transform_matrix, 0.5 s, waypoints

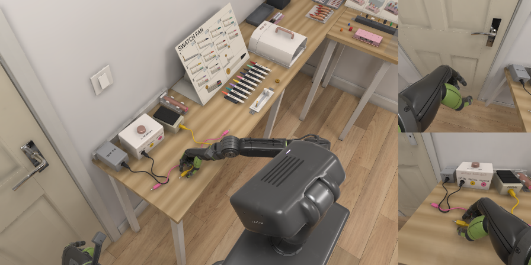R 447 -208 15, 9 60 -80, 99 -14 1, 12, tips 16 28 125, 15 66 126, 7 43 75, -10 40 66, -22 39 60. L 459 221 184, 28 -53 -80, -88 -48 0, 17, tips 15 -24 124, 15 -69 126, 6 -44 74, -10 -40 66, -21 -39 59. Base. Camera 38 284 1119, 35 -49 -80, -81 -59 1
right matrix: 0.109 0.990 0.091 0.447 0.791 -0.142 0.595 -0.208 0.602 0.007 -0.799 0.015; gripper: 0.012; thumb: 0.016 0.028 0.125; index: 0.015 0.066 0.126; middle: 0.007 0.043 0.075; ring: -0.010 0.040 0.066; little: -0.022 0.039 0.060
left matrix: 0.382 -0.879 0.284 0.459 -0.702 -0.476 -0.530 0.221 0.601 0.003 -0.799 0.184; gripper: 0.017; thumb: 0.015 -0.024 0.124; index: 0.015 -0.069 0.126; middle: 0.006 -0.044 0.074; ring: -0.010 -0.040 0.066; little: -0.021 -0.039 0.059
base: 0.000 0.000 0.000

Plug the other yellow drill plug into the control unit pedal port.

right matrix: 0.110 0.990 0.089 0.446 0.792 -0.142 0.594 -0.208 0.601 0.005 -0.799 0.013; gripper: 0.000; thumb: 0.015 0.035 0.124; index: 0.016 0.055 0.125; little: -0.021 0.039 0.059
left matrix: 0.383 -0.879 0.284 0.459 -0.702 -0.476 -0.530 0.221 0.601 0.004 -0.799 0.184; ring: -0.010 -0.040 0.065; little: -0.022 -0.039 0.059
